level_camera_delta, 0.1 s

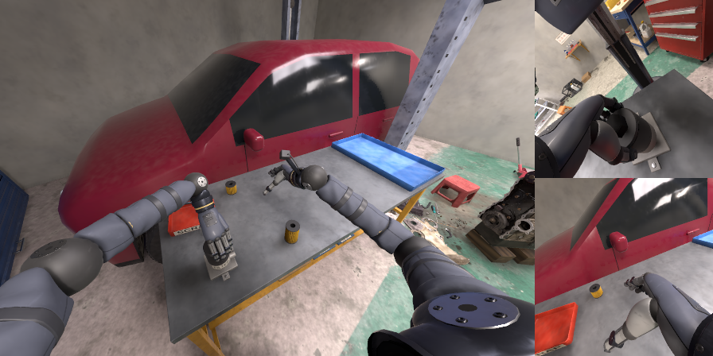R 6 435 530, -70 70 14, 20 0 98, 96, tips 15 -12 123, 21 106 124, 4 106 125, -13 107 122, -28 104 102. L -178 553 331, -1 100 0, -56 0 83, 69, tips 12 -7 125, 23 -91 125, 5 -92 125, -12 -88 121, -27 -88 109. Base. Camera 656, 0 62 79, 100 0 0

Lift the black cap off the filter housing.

R500500500t500500500 L502500499500461500485t509448485i498533496m499519498r500508500l500501500
